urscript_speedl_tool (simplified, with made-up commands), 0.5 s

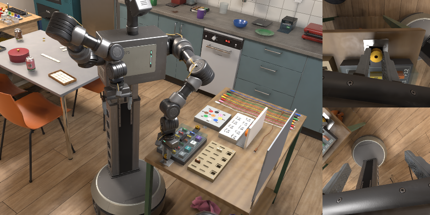R -160 875 1294, 0 100 0, -91 0 -42, 110. L 92 1139 1278, 0 100 0, -65 0 76, 23. Base. Camera 1169, 3 55 83, 100 -6 0

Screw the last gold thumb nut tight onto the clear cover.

right: speedl(in_tool([0.000, 0.000, 0.000, 0.00, 0.00, 0.00]), a=5)
right: rq_move(0)
left: speedl(in_tool([0.000, -0.001, 0.000, 0.00, 0.00, 0.79]), a=5)
left: rq_move(255)
set_base([0.000, 0.000, 0.000])
